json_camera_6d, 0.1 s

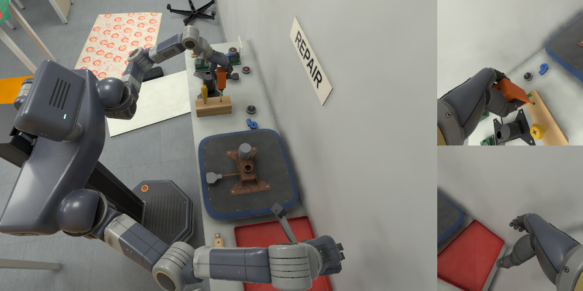R 233 272 602, 2 49 87, 97 -22 10, 88, tips 15 -4 124, 21 99 126, 4 99 125, -12 99 122, -28 99 105. L 11 -322 1090, 2 49 87, -99 12 -4, 36, tips 16 -23 124, 21 -74 126, 4 -74 126, -12 -67 122, -27 -88 110. Base. Camera 1039, -2 -49 -87
{"right": {"position": [0.233, 0.272, 0.602], "rotation": [-0.240, -0.843, 0.481, 0.971, -0.219, 0.100], "gripper": 0.088, "thumb": [0.015, -0.004, 0.124], "index": [0.021, 0.099, 0.126], "middle": [0.004, 0.099, 0.125], "ring": [-0.012, 0.099, 0.122], "little": [-0.028, 0.099, 0.105]}, "left": {"position": [0.011, -0.322, 1.090], "rotation": [0.119, 0.865, -0.487, -0.993, 0.116, -0.036], "gripper": 0.036, "thumb": [0.016, -0.023, 0.124], "index": [0.021, -0.074, 0.126], "middle": [0.004, -0.074, 0.126], "ring": [-0.012, -0.067, 0.122], "little": [-0.027, -0.088, 0.110]}, "base": [0.000, 0.000, 0.000]}

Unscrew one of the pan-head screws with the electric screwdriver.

{"right": {"position": [0.233, 0.272, 0.602], "rotation": [-0.240, -0.843, 0.481, 0.971, -0.219, 0.100], "gripper": 0.088, "thumb": [0.015, -0.004, 0.124], "index": [0.021, 0.099, 0.126], "middle": [0.004, 0.099, 0.125], "ring": [-0.012, 0.099, 0.122], "little": [-0.028, 0.099, 0.105]}, "left": {"position": [0.010, -0.326, 1.069], "rotation": [0.102, 0.867, -0.489, -0.995, 0.100, -0.029], "gripper": 0.021, "thumb": [0.019, -0.061, 0.109], "index": [0.020, -0.049, 0.119], "middle": [0.004, -0.060, 0.121], "ring": [-0.012, -0.066, 0.122], "little": [-0.027, -0.088, 0.110]}, "base": [0.000, 0.000, 0.000]}
